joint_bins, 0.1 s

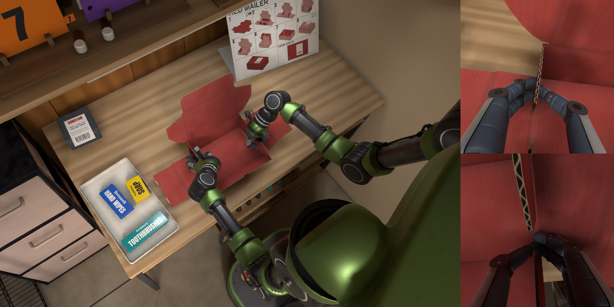R joints -7 10 77 41 -85 100, 503 -94 846, -10 1 -99, -6 -100 0, 0, tips 0 0 141, 12 2 144, -12 1 144. L joints -2 -3 84 56 -51 50, 583 130 858, 69 -3 -72, -1 -100 3, 0, tips 0 5 143, 12 -8 147, -12 -9 147. Torso joints 745. Base. Camera 122 432 2094, 30 -31 -90, -59 -80 8

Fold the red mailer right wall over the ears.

128 128 128 128 128 128 0 128 116 134 128 138 133 128 138 133 128 130 128 125 124 134 0 128 128 128 128 128 128 128 128 128 128 128 128 128
